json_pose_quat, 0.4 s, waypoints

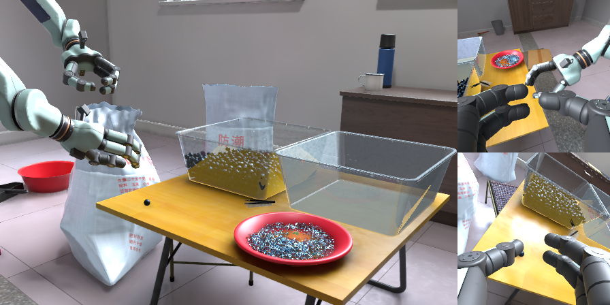R 492 443 134, 42 73 -54, 89 -23 38, 30, tips 0 -27 177, 15 26 178, -15 26 178. L 373 536 297, 68 -54 -50, -62 -79 0, 13, tips 0 18 159, 15 -17 160, -15 -17 160. Camera 1025 -542 442, -25 93 -25, 96 26 1
{"right": {"position": [0.492, 0.443, 0.134], "rotation": [0.135, -0.637, -0.604, -0.459], "gripper": 0.030, "thumb": [0.000, -0.027, 0.177], "index": [0.015, 0.026, 0.178], "middle": [-0.015, 0.026, 0.178]}, "left": {"position": [0.373, 0.536, 0.297], "rotation": [0.166, 0.818, -0.282, 0.473], "gripper": 0.013, "thumb": [0.000, 0.018, 0.159], "index": [0.015, -0.017, 0.160], "middle": [-0.015, -0.017, 0.160]}}

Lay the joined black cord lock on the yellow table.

{"right": {"position": [0.488, 0.435, 0.149], "rotation": [0.135, -0.638, -0.605, -0.458], "thumb": [0.000, -0.027, 0.176], "middle": [-0.015, 0.025, 0.178]}, "left": {"position": [0.373, 0.536, 0.298], "rotation": [0.165, 0.818, -0.281, 0.473], "thumb": [0.000, 0.019, 0.159], "index": [0.015, -0.016, 0.160], "middle": [-0.015, -0.016, 0.160]}}
